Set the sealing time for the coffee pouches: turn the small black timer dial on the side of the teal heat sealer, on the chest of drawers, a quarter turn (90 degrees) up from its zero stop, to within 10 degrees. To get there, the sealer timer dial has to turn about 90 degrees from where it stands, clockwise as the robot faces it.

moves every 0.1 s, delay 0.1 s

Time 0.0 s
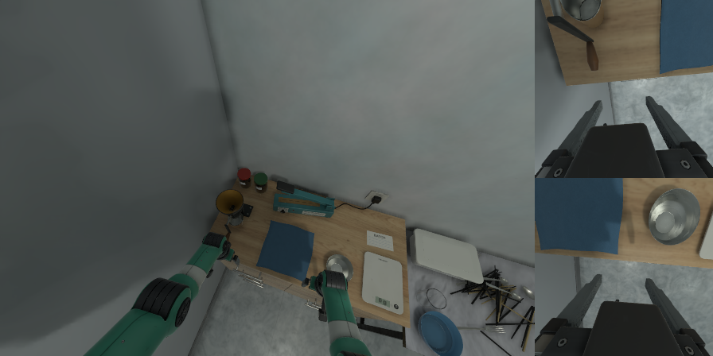C557 R547717262500600500595500467080e540611221 L459720290500600500595500467080e449615249

hold
B500497495
B500490481
B500480462
B501470445
B502464434
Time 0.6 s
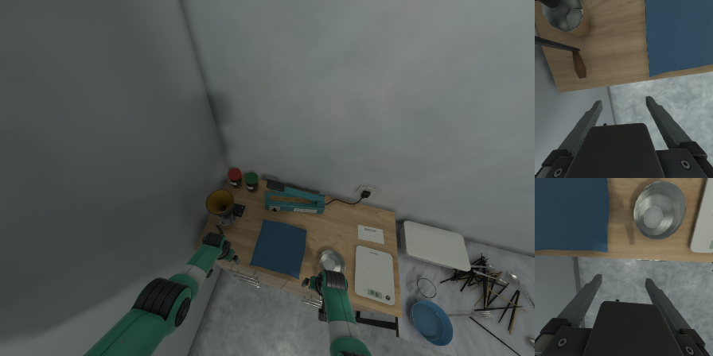C557 R547717262500600500594500467080e540611221 L459720290500600500594500467080e449615249

B503461431
B503464434
B503469443
B502478458
B501488478
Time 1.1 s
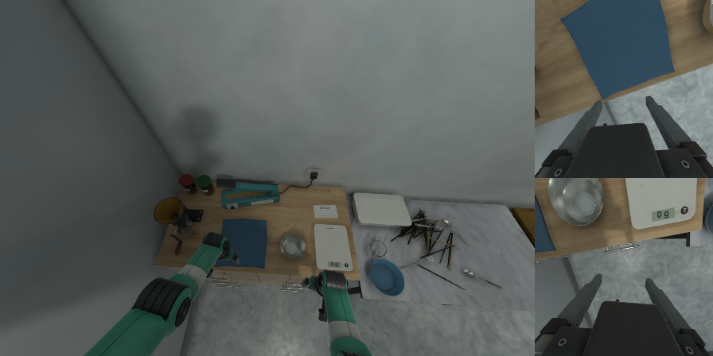C557 R547717262500600500595500467080e540611221 L459720290500600500595500467080e449615249

B502494488
B505490480
B509481462
B512471444
B514465434
